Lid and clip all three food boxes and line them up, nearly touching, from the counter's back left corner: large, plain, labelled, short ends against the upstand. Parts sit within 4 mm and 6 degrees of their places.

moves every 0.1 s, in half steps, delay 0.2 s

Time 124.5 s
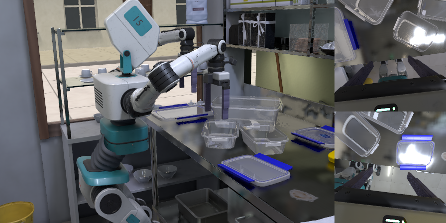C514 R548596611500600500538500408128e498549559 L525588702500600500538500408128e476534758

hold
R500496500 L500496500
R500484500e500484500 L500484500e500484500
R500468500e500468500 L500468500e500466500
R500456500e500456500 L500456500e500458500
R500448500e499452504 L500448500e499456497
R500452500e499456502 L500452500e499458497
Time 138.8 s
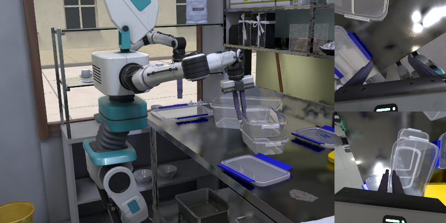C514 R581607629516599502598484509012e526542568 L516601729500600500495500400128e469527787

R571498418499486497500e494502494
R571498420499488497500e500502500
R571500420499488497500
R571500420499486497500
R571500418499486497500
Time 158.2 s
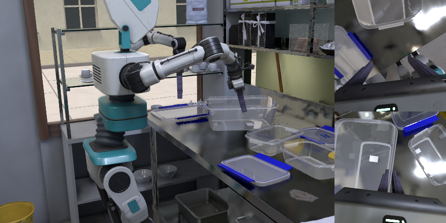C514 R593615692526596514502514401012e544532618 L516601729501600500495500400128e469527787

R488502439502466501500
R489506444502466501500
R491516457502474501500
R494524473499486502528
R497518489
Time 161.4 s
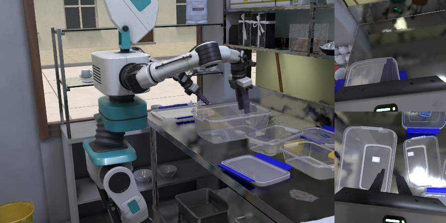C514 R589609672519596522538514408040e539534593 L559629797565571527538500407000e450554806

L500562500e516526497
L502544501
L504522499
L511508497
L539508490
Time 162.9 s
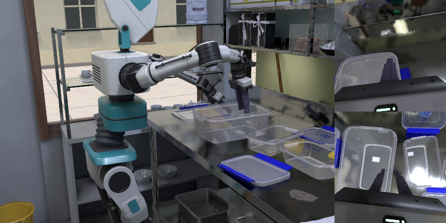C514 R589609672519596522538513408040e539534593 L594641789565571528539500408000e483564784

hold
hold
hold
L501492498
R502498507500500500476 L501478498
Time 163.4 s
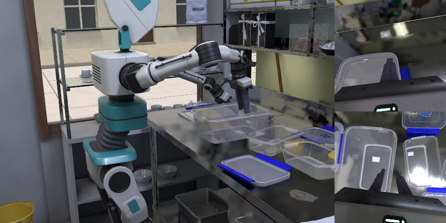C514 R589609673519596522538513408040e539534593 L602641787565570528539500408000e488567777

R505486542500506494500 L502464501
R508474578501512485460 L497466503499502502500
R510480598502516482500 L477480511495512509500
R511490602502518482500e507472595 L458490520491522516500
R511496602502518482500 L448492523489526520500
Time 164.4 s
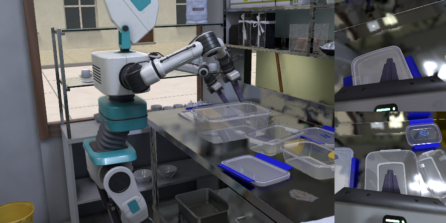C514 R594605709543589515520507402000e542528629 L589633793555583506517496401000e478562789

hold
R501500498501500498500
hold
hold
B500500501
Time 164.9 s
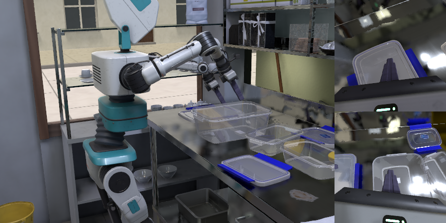C514 R594605716548586513516506401000e540528638 L585633794550587499509494401000e477562790

B500500510
B500500527
R497500503 L497500503 B500500545
L496500505e499492502 B500500557
R497500503 B500500560
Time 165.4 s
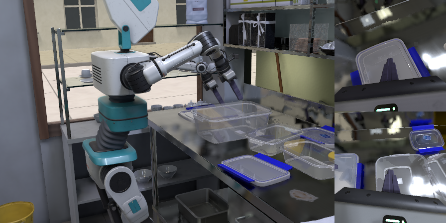C514 R593605722548586515520506402000e541528642 L581633799550587501513494401000e473562791

B500500556
B500500545
R503500499 B500500529
hold
R504502495 L504500495
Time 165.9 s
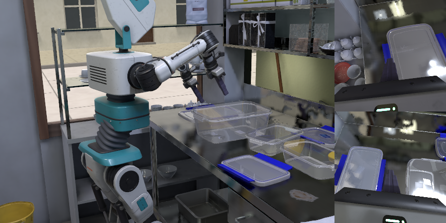C514 R578605753544586524539506408000e545528664 L551633827549586511533494406000e448561796

hold
hold
hold
L499500502
hold
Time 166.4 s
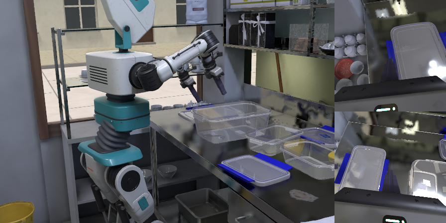C514 R578606755544586525541506409000e545528666 L549633828549587512534494406000e446561796

hold
R500532500 L496504505
R499562502 L494510511
R501578503 L494512513
R501576503e503532516 L494512511
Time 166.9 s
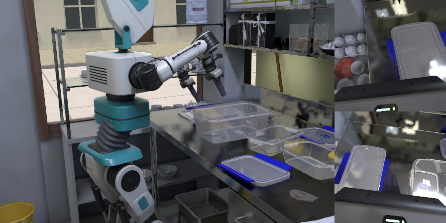C514 R577610755544586525541506409000e546529666 L548633829549587512534494406000e446562796

R500574500e506536515 L494510513
R499572502e512550508 L494512513
R501572503 L494514511
R502570501 L495520509
R499562502 L496530505
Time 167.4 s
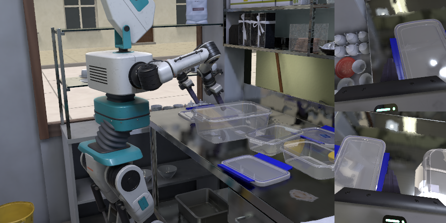C514 R577631756544586525541506409000e548540670 L546636832549587512534494406000e445564796

R497554503 L500540500
R496532507e502536507 L504530493
R496510511e501524504 L504512489
R497500509e499512504 L504498489
R494496511 L502496492
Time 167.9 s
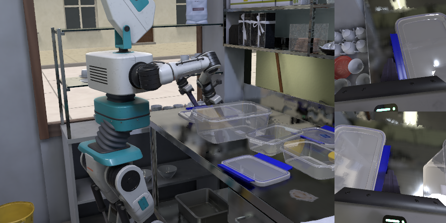C514 R577644757544586525541506409000e548551673 L546644832549587512534494406000e446568795

R498488508 L502488494
R498474506 L504474495
R497460503 L504460495
R497454503 L502456492
R497468503 L502470494
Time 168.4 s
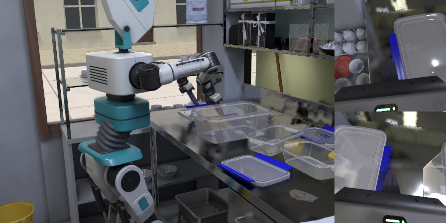C514 R577640758544586525540505409000e548552673 L547640832548587513535494406000e446566796

L504488495
hold
hold
hold
R502462482e507466477 L505462472e492470504
R505426460 L511428449e485446506
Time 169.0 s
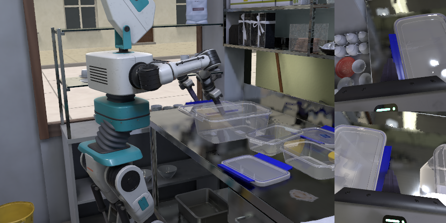C514 R577636758544586524540505409000e548549672 L547635831548587513535494406000e445564797

R505412445502498501500 L510412436
R507418441 L512418432
R509422442 L514424433498500499500
R508424437 L513426428
R509432429 L514434420
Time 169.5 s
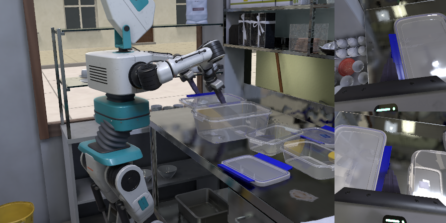C514 R579619747544586525541506409000e552537659 L548619820548586513535495406000e442553798

R511446422e505470413 L514446412e511458487
R512468413e503480408 L517466403
R514484408e503494402 L517484398
R512494405e501504399 L518494394
R513496403e498512398 L518496394
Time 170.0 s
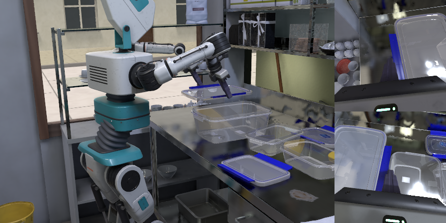C514 R582604727544586525541506409000e554529637 L551604800549586514536495407000e444542795

R513498403e491518398 L516498394
R513498403e485524398 L516498394
R513498403 L518498394
R513498403e477556398 L518498394
R515498404500498500500e469562401 L516498394
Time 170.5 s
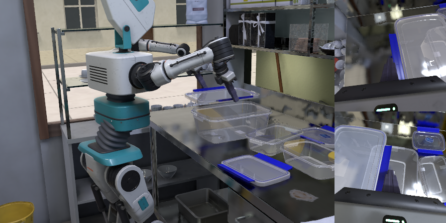C514 R586604700544586525541506409000e553533609 L555604773548586514536495407000e452537788

R515498404e460560405 L517496392
R513498403e453560413 L516496394
R512502407e451562425 L517500398
R509512427e457552444 L514512418
R505522451 L509522440
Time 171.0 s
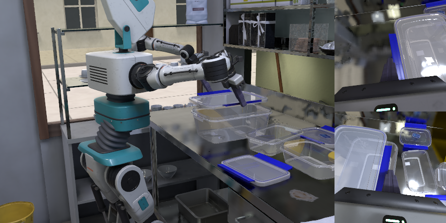C514 R590603673544586525541506409000e543548583 L559603746548586514536495407000e464534777

R501516477 L504518468
hold
L502498492
R499500504
R499502504 L501500492
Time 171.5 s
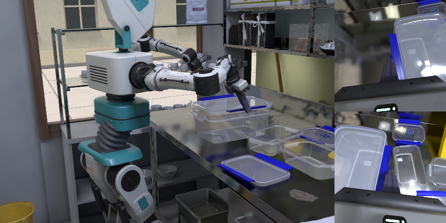C514 R592607661544586525541506409000e536557574 L561607734548586514536495407000e470535770

R499510504 L499510491498500499500
R497518501502496501500 L499520491
R497522501 L501522492
R497520503 L500520494
R499512502 L499512497
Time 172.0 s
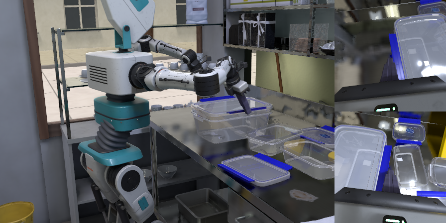C514 R592609661543586525542506409000e535558574 L561609734548587513536494407000e470536770

R501504498 L497504501
R502500492 L498500506
R503494491 L497494509
R505474497504498501500 L501474509496502499500
R506454508508496502500 L509456503492506498500e486486510
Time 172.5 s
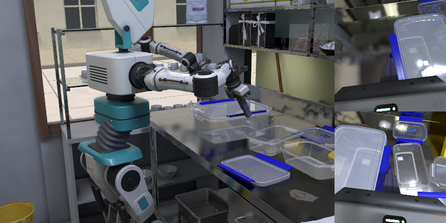C514 R592612660543586526543506410000e534559573 L561612734549586513536494407000e470537771

R495460528509496505500 L518460483491506495500
R485476546509496505500 L526474460491506495500
R479492558509494505500 L529492444491506497500
R476504560509494503500 L526504441491506497500
R482518542508496502500 L518520459
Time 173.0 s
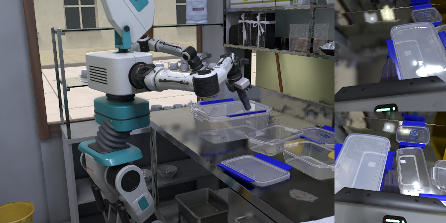C514 R591604665540586533545513412000e536557574 L564604731552586505532487406000e469536771

R491528520 L508528482497502497500
R498530506 L502530494e504510499
R499524502 L500524500e503504499
R498514499
L501510498
